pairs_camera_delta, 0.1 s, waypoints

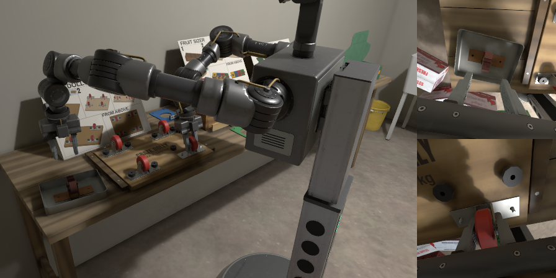R -71 31 1391, 11 94 33, 74 -30 60, 32. L -464 44 1082, -4 88 48, 86 -22 47, 52. Base. Camera 751, 4 -87 -48

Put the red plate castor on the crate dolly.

R: position x=+0 y=-1 z=+0 rotation rx=-0.2 ry=+0.3 rz=+0.0 grip=+16 | L: position x=+0 y=+0 z=+0 rotation rx=+0.2 ry=-0.1 rz=-0.3 | base forward=+0 left=+0 turn_left=+0.0
